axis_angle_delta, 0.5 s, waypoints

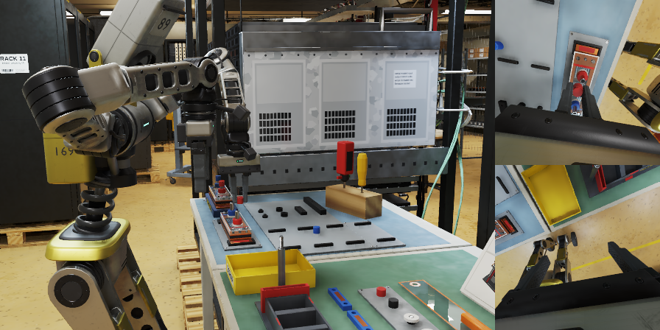R 272 -297 230, 0 0 -100, 0 -100 0, 110. L 349 41 107, 1 0 -100, -99 -13 -1, 17. Base. Camera 339 -1243 424, 3 98 -17, 100 -3 -2

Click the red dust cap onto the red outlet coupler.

right position: 0.0 0.1 0.0
left position: -1.1 -0.8 0.0; rotation: -0.09 0.22 0.97 0.3; gripper: 0.0
base: 0.0 0.0 0.0
